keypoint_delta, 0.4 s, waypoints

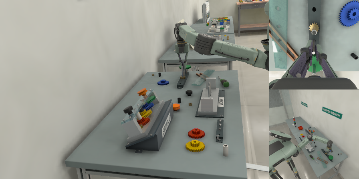R 269 476 1784, 0 100 0, -95 0 31, 7. Base. Camera 568, -4 32 95, 99 11 0

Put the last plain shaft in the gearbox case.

R501427490493501503507501498 B500500500
